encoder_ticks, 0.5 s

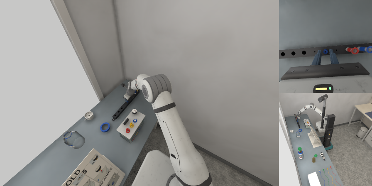R joints -56 53 81 20 32 -51, 416 601 67, 0 33 -94, 100 2 1, 27. Torso joints 523. Base. Head 33 46. Camera -9 193 755, 59 37 -72, 54 -84 0
1412,2648,2966,2281,2412,1464,27,523,0,0,2048,2418,2572

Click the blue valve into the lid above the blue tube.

1409,2671,2961,2280,2394,1468,27,523,0,0,2048,2418,2572
